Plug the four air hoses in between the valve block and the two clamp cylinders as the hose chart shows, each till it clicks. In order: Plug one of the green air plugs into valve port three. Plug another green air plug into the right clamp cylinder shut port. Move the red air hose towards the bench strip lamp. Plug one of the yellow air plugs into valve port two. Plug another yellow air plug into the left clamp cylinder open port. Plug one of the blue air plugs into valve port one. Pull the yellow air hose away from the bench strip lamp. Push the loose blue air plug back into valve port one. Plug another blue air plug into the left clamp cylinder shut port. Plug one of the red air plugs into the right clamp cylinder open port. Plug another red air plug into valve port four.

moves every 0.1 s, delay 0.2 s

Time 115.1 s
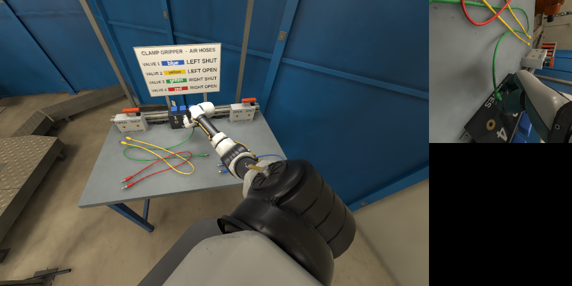C549 R470657421503574567407526475003t516535624i516561625m506545563r490543556l478542551e522611325 E452549

hold
hold
hold
hold
hold
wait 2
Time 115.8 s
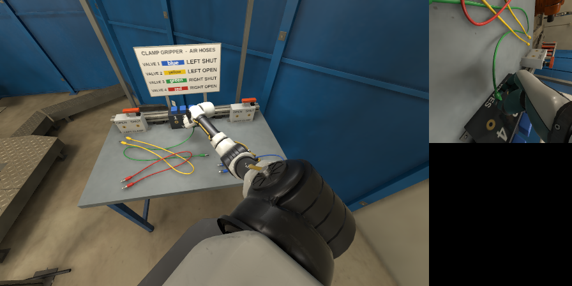C549 R470657421503574567407526475003t515535624i516561625m506545563r490543556l478542551e522611325 E452549

hold
hold
hold
hold
hold
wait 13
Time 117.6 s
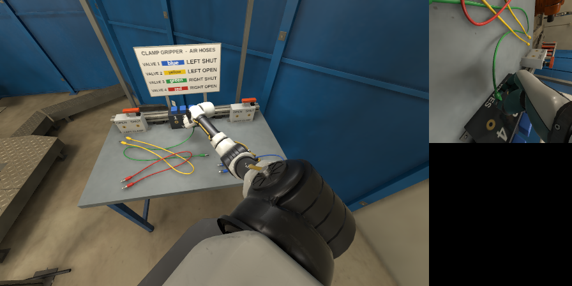C549 R470657421503574567407526475003t515535624i516561625m506545563r490543556l478542551e522611325 E452549

hold
hold
hold
hold
hold
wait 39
